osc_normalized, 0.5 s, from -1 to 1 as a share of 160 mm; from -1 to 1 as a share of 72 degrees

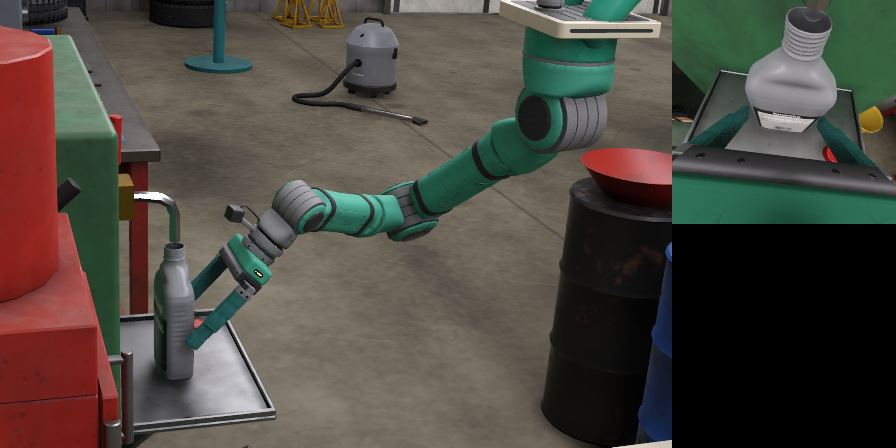R 678 -79 82, 69 0 -73, 0 -100 0, 128. Camera 1004 1636 900, -30 -89 -34, -95 30 6

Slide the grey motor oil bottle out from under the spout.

[0.158, -0.018, -0.173, 0.000, 0.000, -0.001, -1.00]
